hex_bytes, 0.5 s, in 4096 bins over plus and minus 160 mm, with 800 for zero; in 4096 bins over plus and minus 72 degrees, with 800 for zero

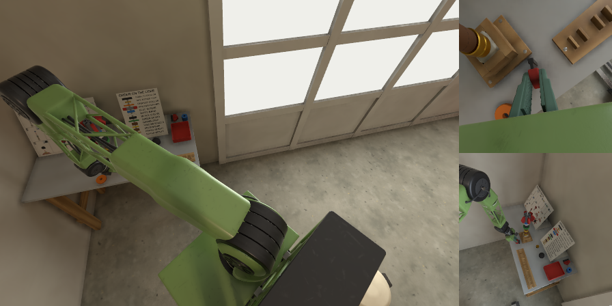R -623 1026 664, 11 87 49, 98 0 -21, 15. Base. Camera 1066, 0 80 60, 100 0 0

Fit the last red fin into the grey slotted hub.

9ED7E746D800800800ECC800800800
